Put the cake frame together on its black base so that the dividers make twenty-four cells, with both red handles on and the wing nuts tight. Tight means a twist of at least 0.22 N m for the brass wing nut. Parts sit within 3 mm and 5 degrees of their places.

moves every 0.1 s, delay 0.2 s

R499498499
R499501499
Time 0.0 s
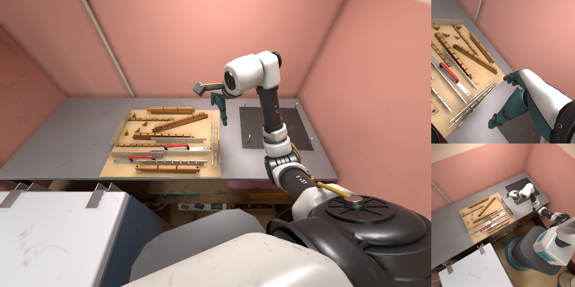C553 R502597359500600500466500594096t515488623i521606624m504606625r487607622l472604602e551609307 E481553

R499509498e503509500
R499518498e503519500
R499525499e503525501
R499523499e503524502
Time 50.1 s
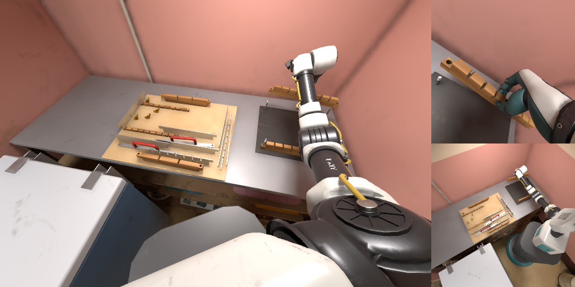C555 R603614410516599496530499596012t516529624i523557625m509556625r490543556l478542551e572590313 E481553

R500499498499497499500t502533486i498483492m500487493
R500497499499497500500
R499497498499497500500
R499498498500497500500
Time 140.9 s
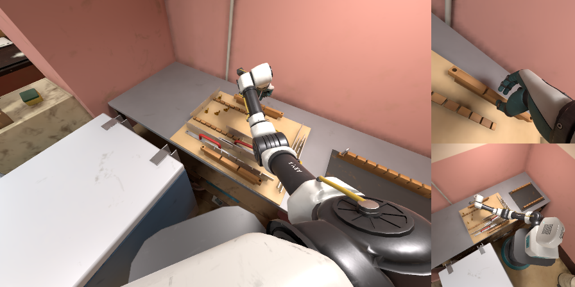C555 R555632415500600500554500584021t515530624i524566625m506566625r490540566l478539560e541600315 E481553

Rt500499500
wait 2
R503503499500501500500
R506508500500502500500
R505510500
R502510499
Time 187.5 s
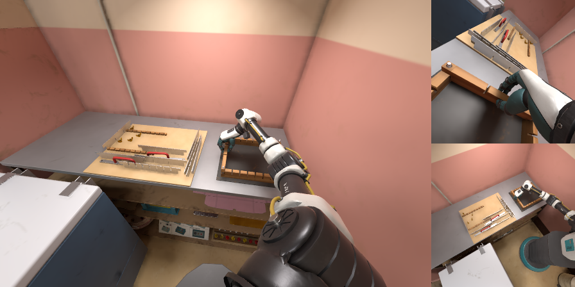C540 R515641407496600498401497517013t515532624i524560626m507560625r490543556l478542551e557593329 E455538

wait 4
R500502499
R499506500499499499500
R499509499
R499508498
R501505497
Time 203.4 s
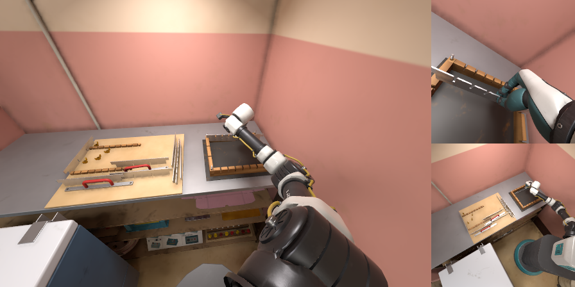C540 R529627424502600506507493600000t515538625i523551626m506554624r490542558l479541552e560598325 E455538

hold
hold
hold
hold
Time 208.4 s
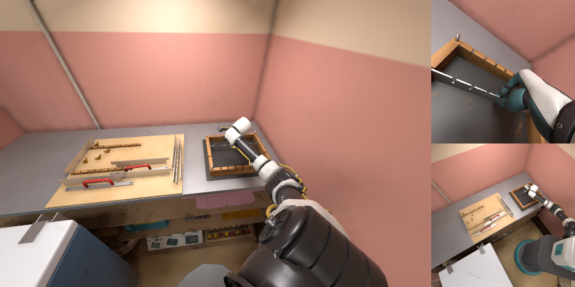C540 R530644424503600503504497600002t515536625i523550626m507554624r490542558l479541552e556605322 E455538

Rt500498500i500509500m500502501r500499506
Rt500501500i500501499m500500501l500500503
Rr500500504l500500502
hold
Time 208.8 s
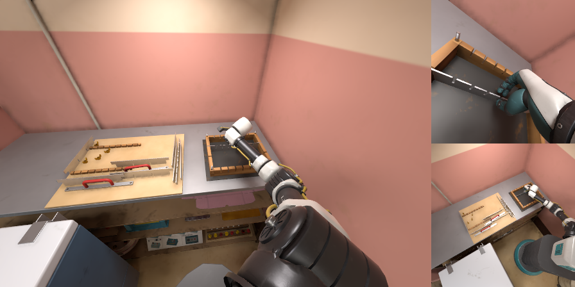C540 R529644424503600503504497600016t514531624i523563627m507561624r490540561l478540556e556605322 E455538

Rr500500502l501500501
Rl501500501
hold
R499497499l500499501
R499490499
R500480498
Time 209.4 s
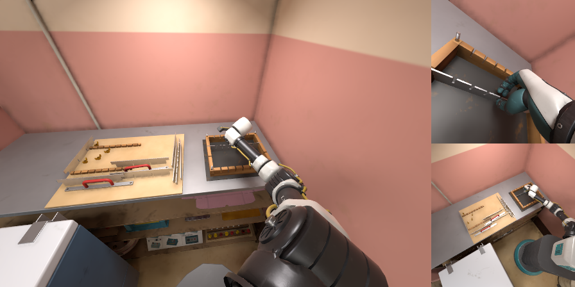C540 R529644424503600503504497600014t514533624i524561626m507561625r490540566l479540559e556605322 E455538

R500464498
R500455498
R500466499
R500484499
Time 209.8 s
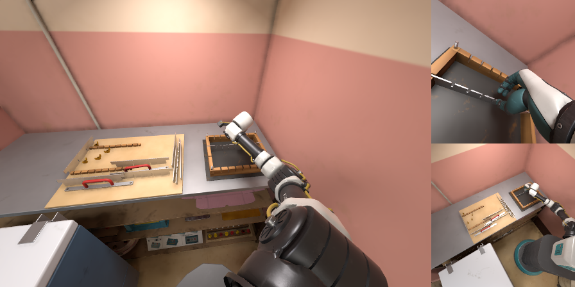C540 R529634424503600504504496600014t514533624i524561626m507560625r490540566l478539559e558602323 E455538

hold
hold
hold
hold
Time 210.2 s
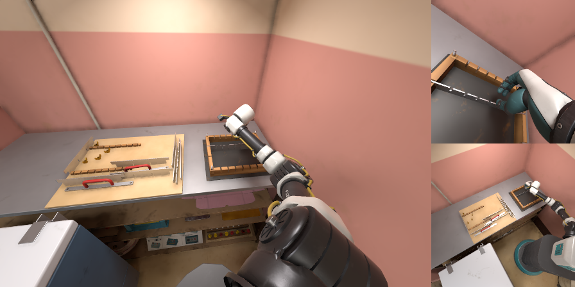C540 R529628424503600503504497600014t514533624i524561626m507560625r490540566l478539559e559598325 E455538

hold
Rt500495501i500506501m499497498
Rt500482503i498521503m498487485
Rt500467501i495534501m499482467
Rt501463498i496535497m501489460
Rt501473496i494523495m501498469
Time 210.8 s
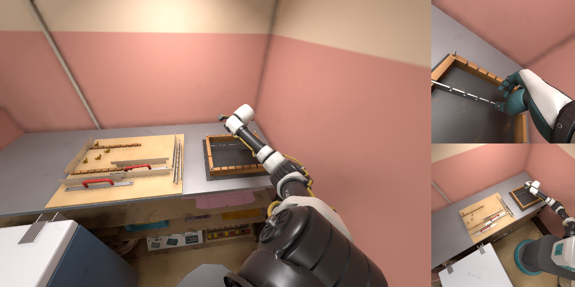C540 R529628424503600503504497600028t514521627i523576629m505550614r490540566l478539559e559598325 E455538

Rm501501484
Rm500500493
hold
hold
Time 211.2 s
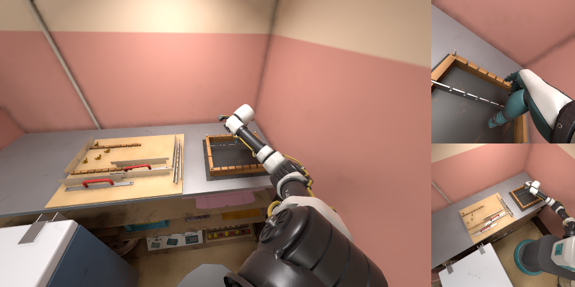C540 R529629424503600503504497600072t515488623i516606624m506544575r490540566l478539559e559598325 E455538

B505498503
B514495508
B523491515
R497502503 B531489520
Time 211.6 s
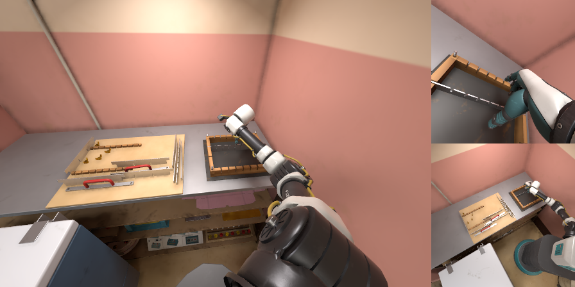C539 R529628425503600504504496600072t515488623i516606624m506543574r490540566l478539559e558598327 E455538

B539486525
B544485528
B546484530
B546484530
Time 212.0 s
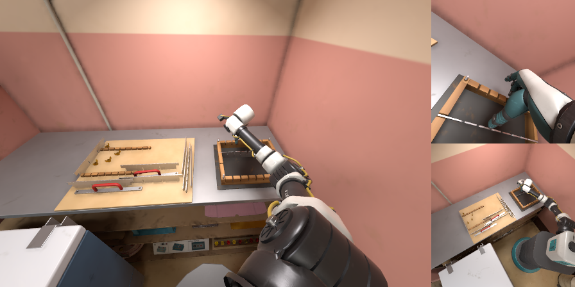C539 R529629424503600503504496600072t515488623i516606624m506543574r490540566l478539559e560599323 E455538

B545484529
B540485526
B535487522
B527490518
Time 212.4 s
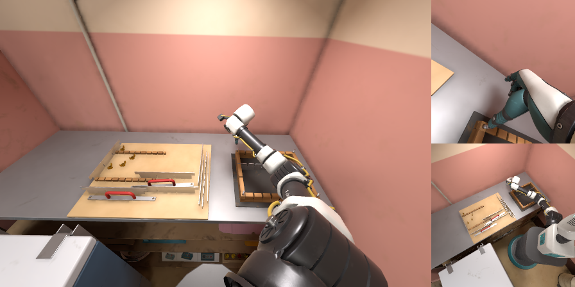C540 R529629424503600503504497600072t515488623i516606624m506543574r490540566l478539559e562598322 E455538

B518494512
R501496495501500500500 B508497506
hold
hold
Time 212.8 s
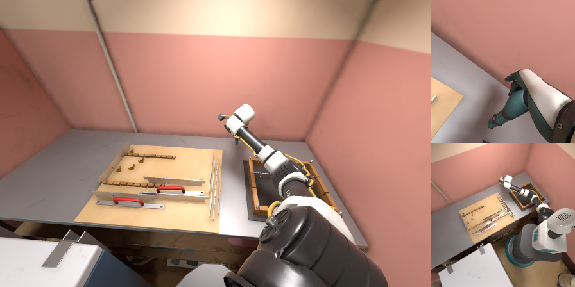C540 R530629423503600503504497600072t515488623i516606624m506543574r490540566l478539559e562598322 E455538

hold
hold
hold
hold
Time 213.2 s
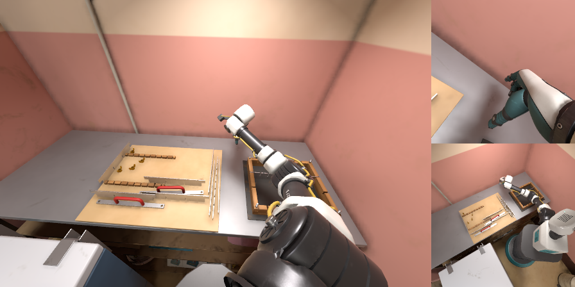C539 R529628424503600504504496600072t515488623i516606624m506543574r490540566l478539559e560598325 E455538

hold
hold
hold
hold
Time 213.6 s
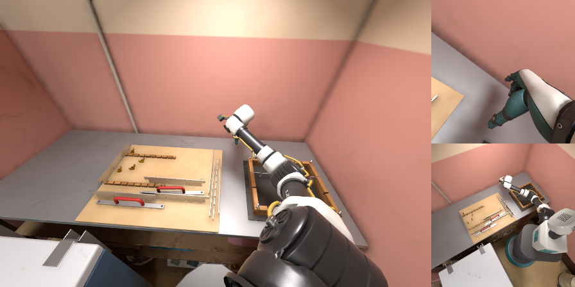C540 R529629424503600504504496600072t515488623i516606624m506543574r490540566l478539559e560598325 E455538

R494498495500492500500t500509502i499491502
R488498491500485500500t500511502i499488502
R486498489500481500500t500514501i500487501
R486497489499480501500t500510500i500489500
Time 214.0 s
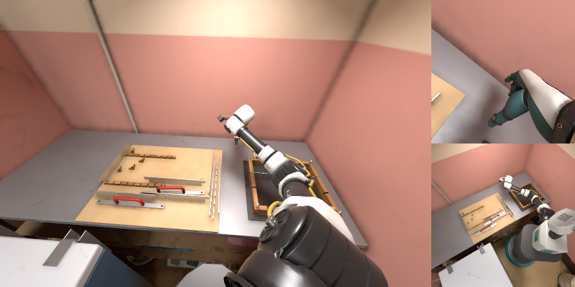C540 R528629423503600504497496600064t515493624i515600625m506543574r490540566l478539559e561598324 E455538

R486497489499480501500t500509499i500490499
R485498489500481501500t500509500i500489500
R485498489500480500500t500510500i500488500
R485498489499480500500t500511500i500488500
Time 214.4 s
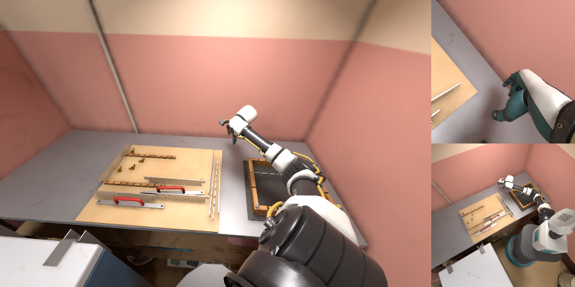C540 R522628419502600504470497595042t515507625i515585625m506543574r490540566l478539559e567594324 E455538

R486498490499481500500t500509500i500488500
R485498489499481501500t500509500i500488500
R485498489499480501500t499510500i500489500
R485497489500480500500t500511500i500494500
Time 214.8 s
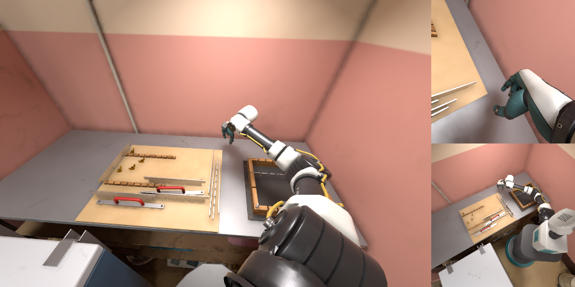C540 R515629414500600503442498581021t515520625i515568626m506543574r490540566l478539559e569591324 E455538

R486498489500481500500t500502499i500497499
R486499489499481500500t501506498i501492498m500500498r500500498l501500499
R485498490499480500500t500502500i500498500m500501500r501500500l501500500
R485498489499480500500t500506499i500496499m500500499r500500499l501500499
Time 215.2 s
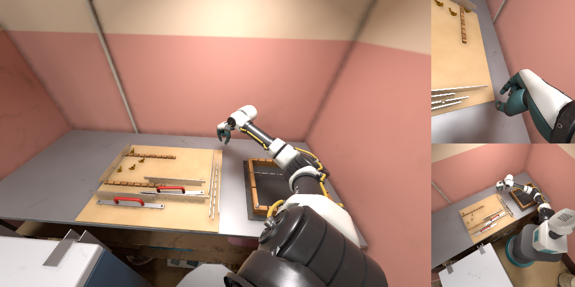C540 R510628411500600503424498565009t515528624i516561625m506543574r490540566l478539559e568590325 E455538

R486498489499481500500t500506499i501496499m500500497r500500497l500500497
R486499489499481500500t500499500i500502500m500500501r500500501l500500501
R485499489499481500500t500502500i500499500m500500501r500500501l500500501
R485499489500480499500t500498501i499505501m500500502r500500502l500500502
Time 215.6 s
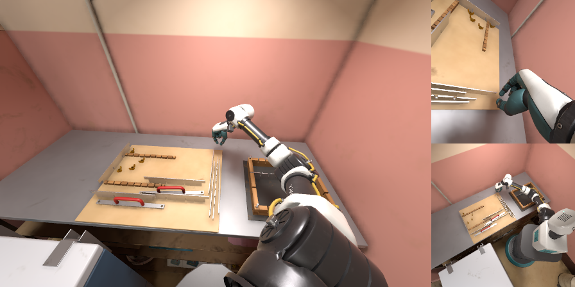C540 R504628407499600501409499541000t515535623i517555624m506543571r490540564l479539557e562593327 E455538

R485500489500480499500i499504501m500500501
R486503489500481500500
R490514492499487500500
R495524495499493500500
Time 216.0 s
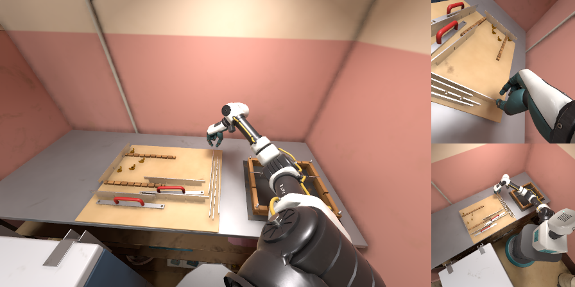C540 R498629403500600501401500514004t515533624i516560625m506544574r490540566l479539559e554595329 E455538

R499519497
R500507498
hold
hold
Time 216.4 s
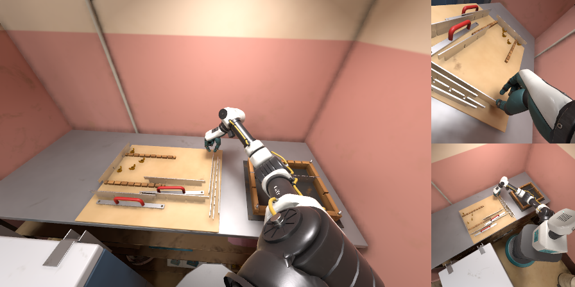C540 R496637401500600499400500505005t515533624i516560625m506544574r490540566l479539559e548599329 E455538

hold
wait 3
R502502499501505500500
R504506499501510499500
R505508499501509499500
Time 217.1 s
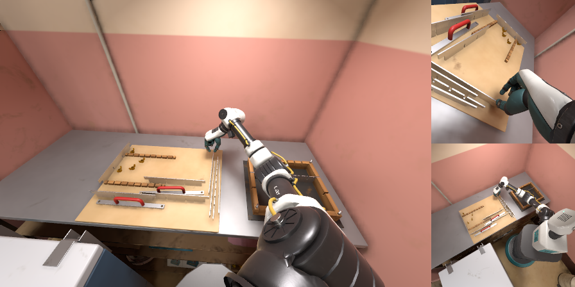C540 R496637402500600500400500506005t515533624i516560625m506544574r490540566l479539559e548599329 E455538

R503507499500505500500
R501507499500502500500
R499507499
R499507498
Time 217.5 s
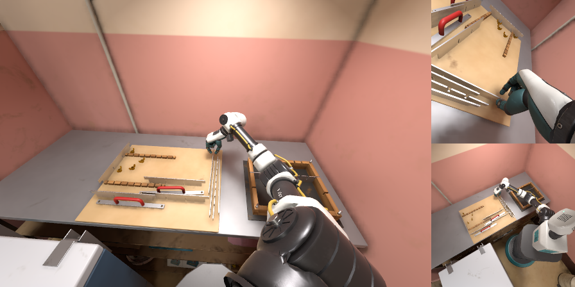C540 R498641402500600500401500516005t515533624i516560625m506544574r490540566l479539559e551600327 E455538

R500506498
R500503498
R500500499
hold
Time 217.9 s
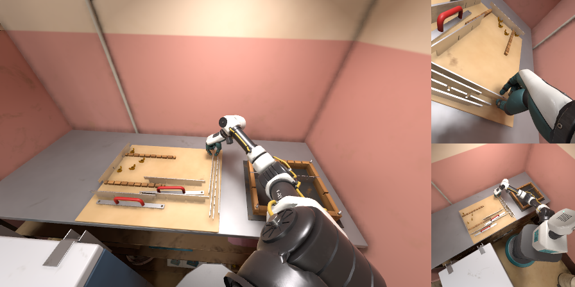C540 R498644402500600500401500516005t515533624i516560625m506544574r490540566l479539559e551601326 E455538

Rt500505500i501496500
hold
Ri501495500
Rt500504500i500496500
Rt500504500i500496500
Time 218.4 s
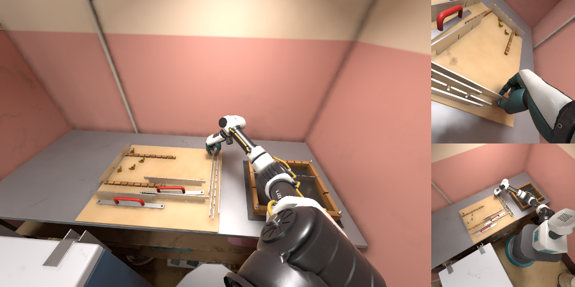C540 R498644402500600500401500516000t515536624i516557625m506544574r490540566l479539559e550602326 E455538

Ri500495500
Rt500502499i501497499
Rt500506498i501493497m500500498r500500498l500500498
Rt500508497i501492497m500500497r500500497l501500497
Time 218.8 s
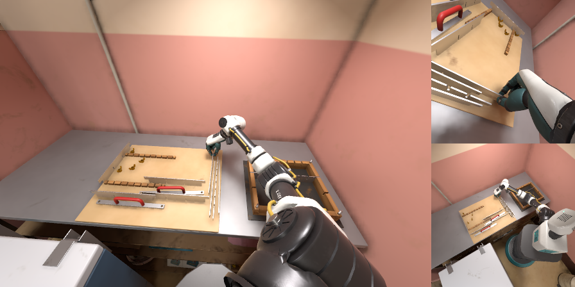C540 R498644402500600500401500516000t515539625i516554626m506544574r490540566l479539559e550602326 E455538

Rt500509497i501492497m500500497r500500497
Rt501509497m500500497r500500497l501501497
Rm500500497r500500497
Rm500500497r500500497l500500498
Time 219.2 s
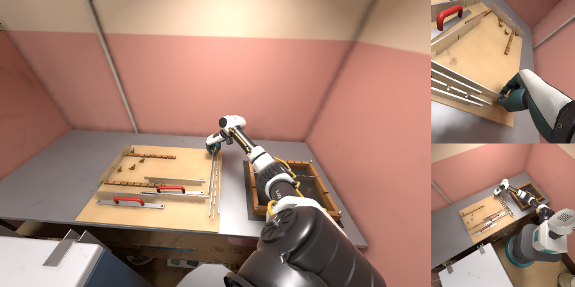C540 R498644402500600500401500516000t515540624i516553625m506544571r490540563l479539557e550602326 E455538

Rm500500497r500500497l500500498
R500497498
R500495498m500500497r500501498l500501498
R500494498
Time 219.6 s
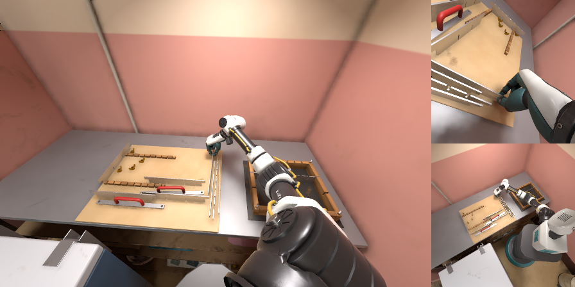C540 R498644402500600500401500516000t515540624i516553625m506544568r491540560l479540554e550602326 E455538

R498495499500499500500m500500497r499501498
R496497499500498500500
R493498499500496500500m500501498r500501499l500501499
R490498498500495500500
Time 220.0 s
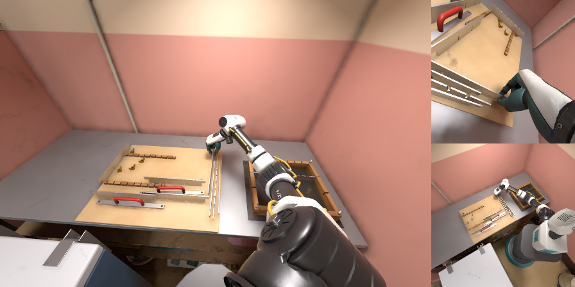C540 R497643402500600500401500516000t515540624i516553625m506544565r490541557l479541552e550601327 E455538

R488498498500494500500
R487498498500493500500r499501499
R486498498501493500500
R485497498501493500500
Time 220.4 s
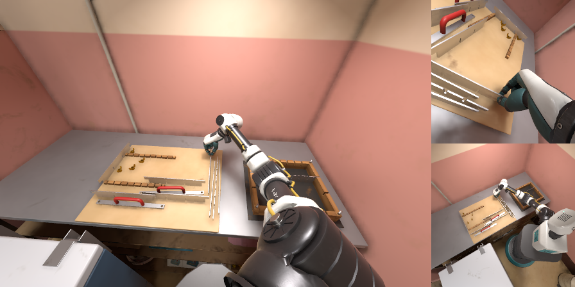C540 R494643402500600500400500509000t515540624i516553625m506545563r490542556l478542551e545602328 E455538

R486498497500493500500
R487497497500493500500
R490498496500494500500
R492497497500496500500
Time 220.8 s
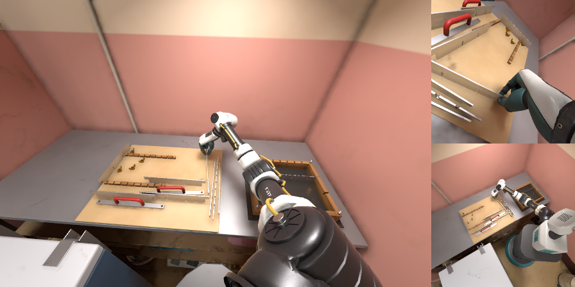C540 R488643402500600501400500499000t515540624i516553625m506545563r490542556l478542551e537602329 E455538

R495498497500497500500
R497498498
R499501498
R500501498
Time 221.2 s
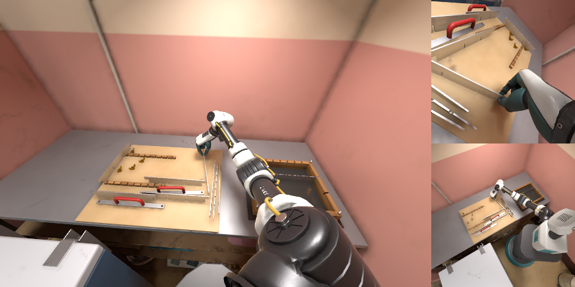C540 R485643401500600500400500493000t515540624i516553625m506545563r490542556l478542551e532601330 E455538

hold
hold
hold
hold
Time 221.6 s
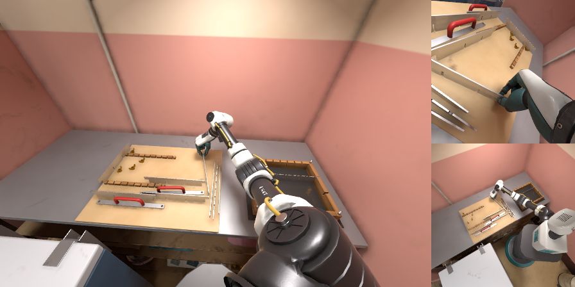C540 R484644401500600500400500492000t515540624i516553625m506545563r490542556l478542551e532601330 E455538

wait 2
R501498499500500503500
R503499499499500505500
R503499499499500504500
hold
R500498498500500501500
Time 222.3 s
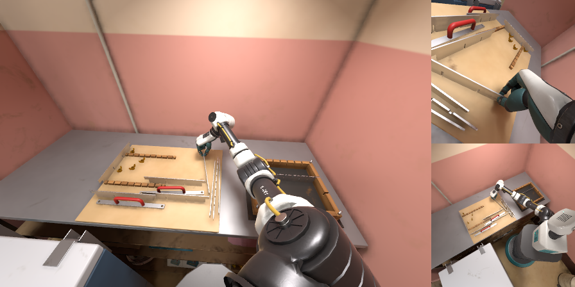C540 R485645401496600499400496492000t515540624i516553625m506545563r490542556l478542551e533601330 E455538

hold
hold
hold
hold
hold
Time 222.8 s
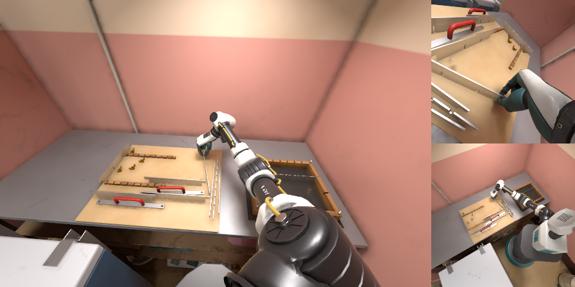C540 R485645401495600499400495492000t515540624i516553625m506545563r490542556l478542551e534601331 E455538

Rt501504499i501496499
Rt501500500i500499500
Rt500498500i500502500
Rt500496500i500504500
Rt500494500i499507500m500500502r500499502l500499501
Ri499506500m500497504r501497503l501497503
Rt500498500m500500505r500499506l501498505
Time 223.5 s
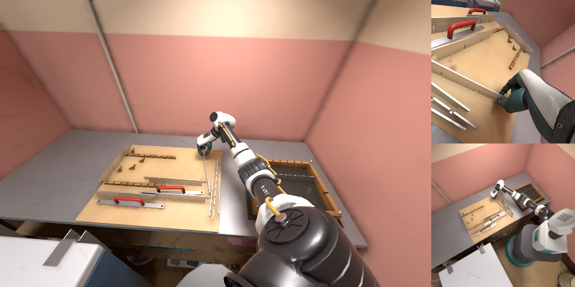C540 R485645401495600499400495492000t515536624i516556626m506545563r490542556l478542551e534601330 E455538

Rm500498505r500500504l500499503
Rm500500507r500500503l500500502
Rr500500502l500500502
R500496498r500500502
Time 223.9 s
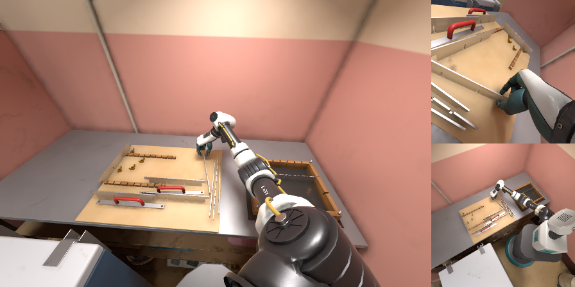C540 R485645401495600499400495492004t515533624i516561626m506543569r490540562l478539555e534601330 E455538

R500492498m500501502r500500502l501500502
R500489498r500500502
R500487498r500500502l500500502
R502486498l500500502
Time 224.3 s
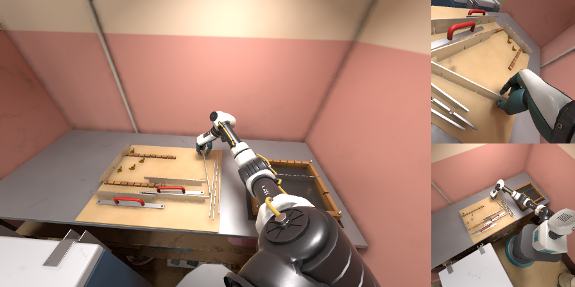C540 R485643401495600499400495492005t515533624i516561626m507544574r490540564l479539558e534601330 E455538

R505484497500501500500r500500501
R512486495500504500500
R521491492500507500500
R527496489501509500500
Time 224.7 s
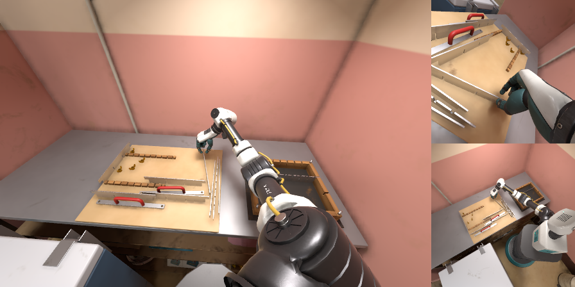C540 R486638401495600499400495493005t515533624i516561626m507544574r490540566l478539560e536600331 E455538

R529498488501509500500
R529498488500509500500
R528498489500509500500
R521498491500507500500
